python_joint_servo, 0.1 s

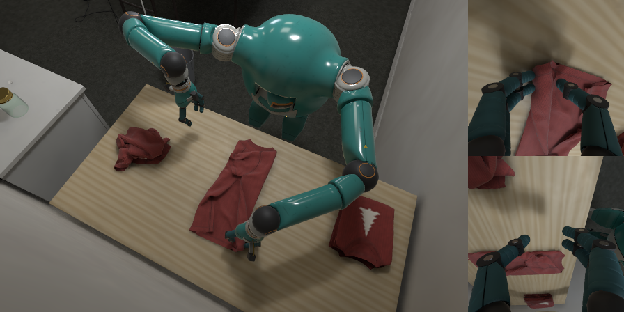R joints 100 95 -42 133 116 -92 -112, 369 -229 142, -1 14 -99, -100 0 1, 51, tips 0 -35 145, 12 34 147, -12 34 147. L joints 112 49 -71 70 -90 75 -24, 675 103 30, 18 -21 -96, 33 -91 25, 33, tips 0 25 145, 12 -25 146, -12 -25 146. Torso joints 333. Base. Camera 818 139 950, -41 -18 -90, -43 90 1
right.servo_j([1.740, 1.650, -0.739, 2.321, 2.032, -1.610, -1.953])
right.gripper.move(0.051)
right.move_thumb(0.000, -0.035, 0.145)
right.move_index(0.012, 0.034, 0.147)
right.move_middle(-0.012, 0.034, 0.147)
left.servo_j([1.955, 0.862, -1.242, 1.220, -1.564, 1.314, -0.426])
left.gripper.move(0.033)
left.move_thumb(0.000, 0.025, 0.145)
left.move_index(0.012, -0.025, 0.146)
left.move_middle(-0.012, -0.025, 0.146)
torso.move(0.333)
base.move(0.000, 0.000, 0.000)

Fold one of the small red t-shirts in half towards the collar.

right.servo_j([1.739, 1.651, -0.739, 2.321, 2.032, -1.609, -1.954])
right.move_thumb(0.000, -0.034, 0.145)
left.servo_j([1.966, 0.845, -1.253, 1.200, -1.570, 1.336, -0.426])
left.move_thumb(0.000, 0.026, 0.146)
left.move_index(0.012, -0.025, 0.147)
left.move_middle(-0.012, -0.025, 0.147)
